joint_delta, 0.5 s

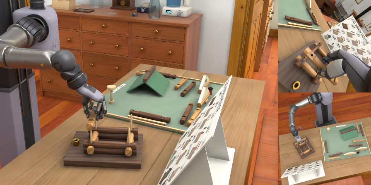R joints 144 92 41 79 -81 -64 -22, 449 -512 134, -9 -1 -100, 99 12 -9, 16, tips 12 25 104, 20 53 105, 5 54 105, -8 36 47. Torso joints 733. Base. Camera 761 -1505 643, -15 91 -38, 99 17 2

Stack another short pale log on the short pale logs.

R496505495504500512503485t501512497i499493498m500494498r500499501 B500500500
